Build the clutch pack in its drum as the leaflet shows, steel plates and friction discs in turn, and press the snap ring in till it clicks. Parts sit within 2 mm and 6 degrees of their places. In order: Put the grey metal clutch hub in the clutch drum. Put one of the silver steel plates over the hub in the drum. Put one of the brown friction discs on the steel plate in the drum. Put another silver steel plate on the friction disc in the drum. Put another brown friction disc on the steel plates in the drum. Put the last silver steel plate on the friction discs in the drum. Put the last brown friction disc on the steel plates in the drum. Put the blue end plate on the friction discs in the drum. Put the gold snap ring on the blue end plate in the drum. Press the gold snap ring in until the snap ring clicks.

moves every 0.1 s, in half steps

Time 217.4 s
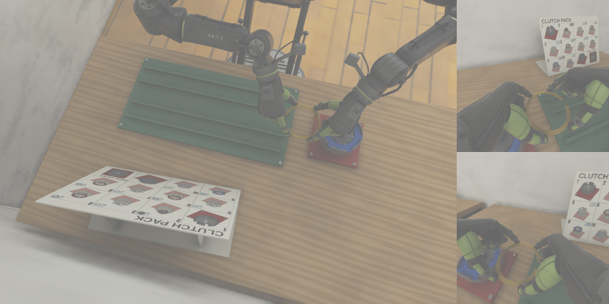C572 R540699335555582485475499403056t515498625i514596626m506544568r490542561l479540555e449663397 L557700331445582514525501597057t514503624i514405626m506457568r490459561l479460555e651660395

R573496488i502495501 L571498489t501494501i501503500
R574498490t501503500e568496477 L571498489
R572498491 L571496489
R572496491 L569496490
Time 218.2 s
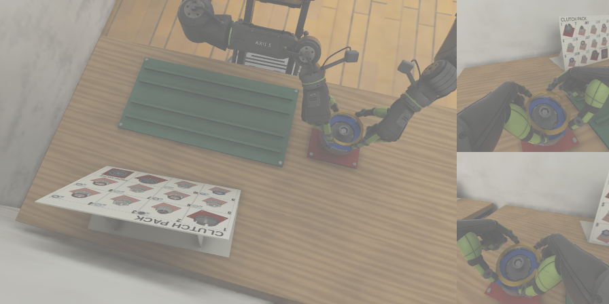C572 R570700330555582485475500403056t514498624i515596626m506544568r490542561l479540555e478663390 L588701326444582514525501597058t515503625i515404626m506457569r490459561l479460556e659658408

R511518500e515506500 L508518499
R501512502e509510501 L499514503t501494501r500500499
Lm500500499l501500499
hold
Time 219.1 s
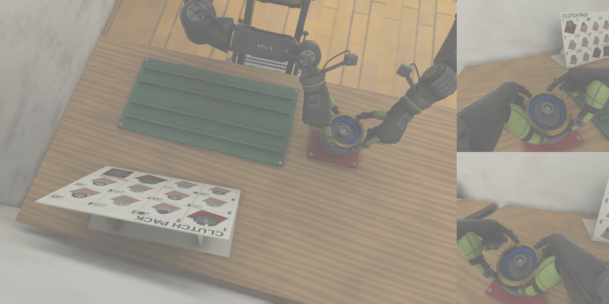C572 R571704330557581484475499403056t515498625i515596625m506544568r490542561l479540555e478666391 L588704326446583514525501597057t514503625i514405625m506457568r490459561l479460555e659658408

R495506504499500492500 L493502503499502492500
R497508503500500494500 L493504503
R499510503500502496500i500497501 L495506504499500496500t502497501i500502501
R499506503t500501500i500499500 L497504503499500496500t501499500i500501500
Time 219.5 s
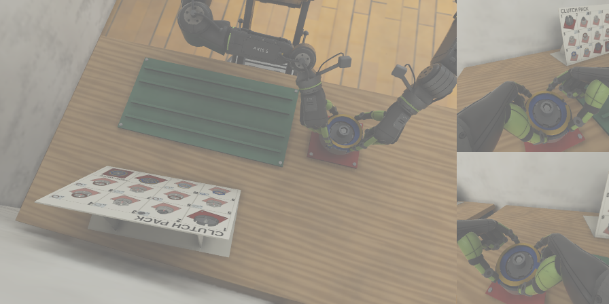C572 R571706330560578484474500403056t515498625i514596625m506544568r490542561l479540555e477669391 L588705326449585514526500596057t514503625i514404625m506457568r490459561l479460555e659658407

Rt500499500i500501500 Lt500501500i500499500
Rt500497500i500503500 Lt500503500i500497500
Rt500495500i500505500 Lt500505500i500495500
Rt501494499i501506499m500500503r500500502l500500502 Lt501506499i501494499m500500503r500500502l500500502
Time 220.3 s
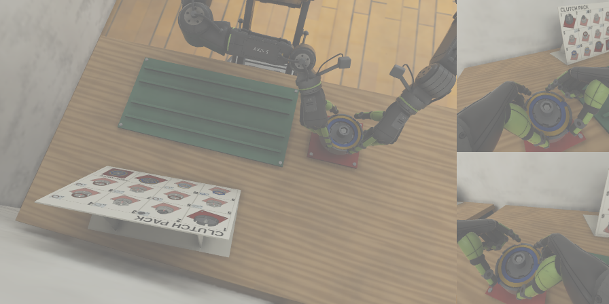C572 R571706330560578484474500403066t515491624i515601625m506544573r490540564l479540557e477669391 L588706326450586514526500596068t515509624i515397624m506457573r491460564l479461558e659658407

Rm500500501
Rl500499501
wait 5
R499496503
R497494503 L499494503
R493482505 L504482500
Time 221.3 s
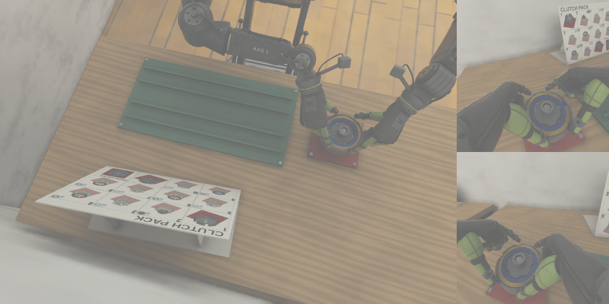C572 R571706330560578484474500403067t515491624i515603625m506544574r490540566l478539559e477669391 L588706326450586514526500596068t515509624i515397624m506457574r490460566l479461560e659658407

R487472505 L509470501
R486468503 L509466501
R489472504 L507470502
R493482505 L505482502
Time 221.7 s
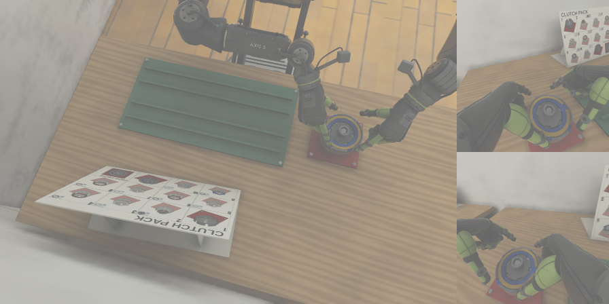C572 R568700330560578484474500403067t515491624i515603625m506544574r490540566l478539559e474666391 L590700326450586513526500597068t515509624i515397624m506457574r490460566l479461560e659657408

L501492502
hold
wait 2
R499496503
R497496503 L497498503
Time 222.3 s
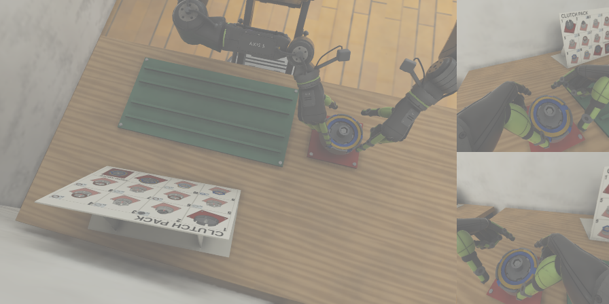C572 R568700330560578484474500403067t515491624i515603625m506544574r490540566l478539559e474666391 L590699326450586514526500596068t515509624i515397624m506457574r490460566l479461560e659657408

R496496501 L495498504
hold
hold
hold
R501500502t500513501i500488501 L497500503501500502500t500487500i500516501
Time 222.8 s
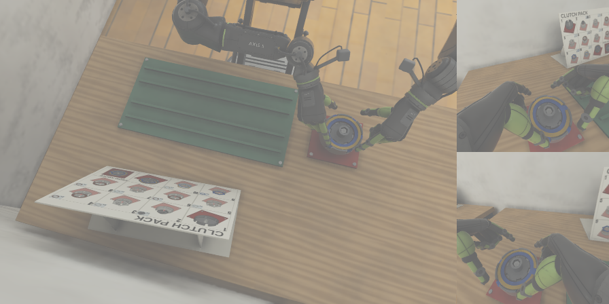C572 R568700330560578484474500403067t515491624i515603625m506544574r490540566l478539559e474666391 L589699326450585514526500596067t515509624i515397624m506457574r490460566l479461560e659657408

R504502500499498503500 L495504504
R506504500500498504500t500511500i500488500 L493506505500500504500t500489500i500514501
R506504500500500504500t500505500i500500499e518492497 L493506503
R506502500t500502500i500496500m500500499e518494497 L494504502501498504500t500497500i500503500
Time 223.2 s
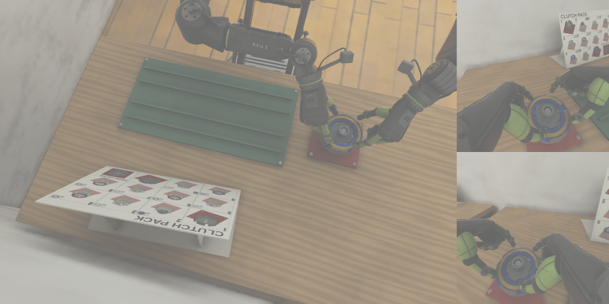C572 R570701330558580484474499403047t515505625i515591625m506544574r490540566l478539559e476665391 L588701326448584514526500597046t515496624i515414626m506457574r490460566l479461560e659658408

R506502500501500502500t500503500i500496500m500500501e516494498 L493504505501498504500t500492500i500507500m500500499r500500499l500500499
R507504502501500504500t500501500m499500500 L493506505t500497500i500501500m500500501r499500500l500501500
R507504502500500504500t500506500i500493500m500500498r500500498l501500499 L493506505499500503500i500498500
R504506500500500504500t500498500i500499500m500500499r500500501l501500500 L493508503500500504500m500500501r500500501l500500501
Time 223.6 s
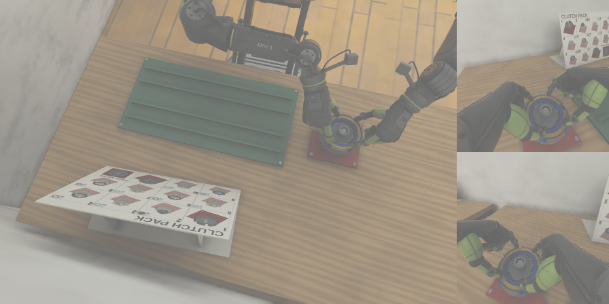C572 R571702329557581485475499403042t515507625i515585625m506544574r490540565l478539559e479664391 L587702326446583514525501597040t515491624i515416626m506457574r490460565l478461559e659658408

R504508500t500503500i500495500r500500499 L494508502
R503510501t500499499i500503500m500500502r500500501 L496510501
R501510502m500500501 L497512503
R499510503 L497512503
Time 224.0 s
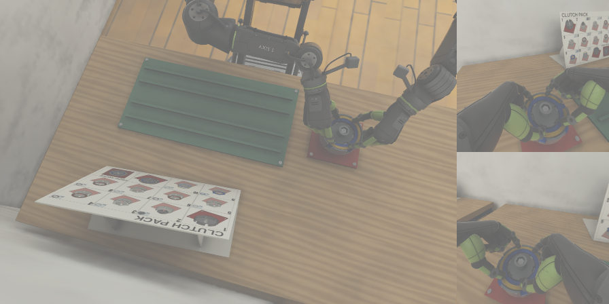C572 R572705329556582485475499403041t515508624i515585626m506543574r490540566l479539559e480665391 L587706326444582514525501597042t515492624i515414626m506457574r490460566l478461560e659659408

R499510503 L497510503
R497512503 L497512503
R498516501 L497518503
R498520501501500502500i499500500 L497522503
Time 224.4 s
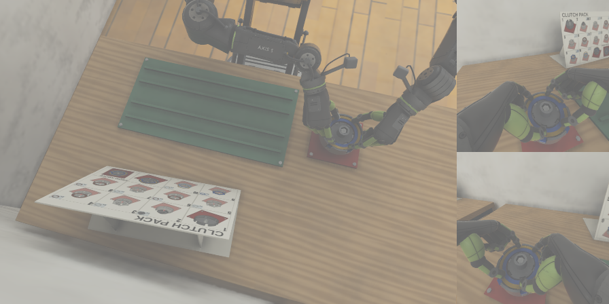C572 R572706329556581484475499403041t517508624i516586626m506543574r490540566l479539559e480667391 L587706326444582513525501597042t517493624i516414626m506457574r490460566l478461560e659659408

R500524500t498499501 L495524504
Rt497499501i498500500 Lt497500500i499500500
Lt496500500
Ri497500499
Rt496498500 Lt495500500
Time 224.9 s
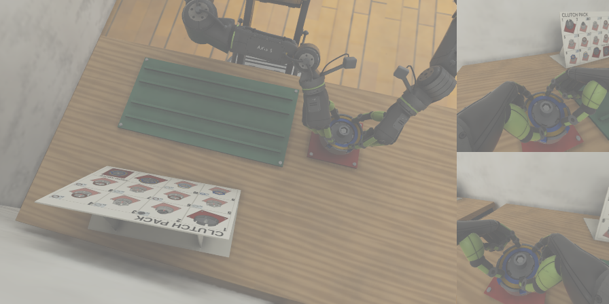C572 R572706329556581485476499403041t518508625i516586625m506543574r490540566l479539559e480667391 L587706326444582514525501597042t517493624i516414626m506457574r490460566l478461560e659659407

R500522500t495498500 Li498500499
R500512500i497500500 L493512505t495499500
R500498500t494492499i497506500 L495498504t494505500i498493499
R493482503t493480498i496518499 L503482501500500500500t494517499i498484499
